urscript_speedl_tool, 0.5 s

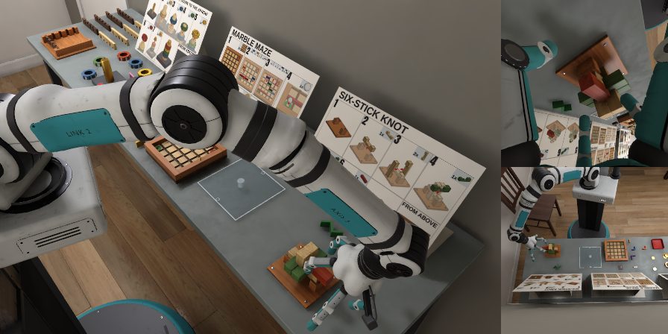R 186 772 457, -25 91 32, -57 -41 71, 108, tips 0 -62 147, 113 -37 129, 36 49 147, -37 51 147, -113 -36 129. Base. Camera 862, 0 69 72, 100 0 0

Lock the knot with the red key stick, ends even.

speedl(in_tool([0.001, 0.046, 0.009, -0.02, 0.01, 0.01]), a=5)
rq_move(78)
set_thumb([0.000, 0.000, 0.000])
set_index([0.000, 0.000, 0.000])
set_middle([0.000, 0.000, 0.000])
set_ring([0.002, -0.003, 0.002])
set_little([0.000, 0.000, 0.000])
set_base([0.000, 0.000, 0.000])
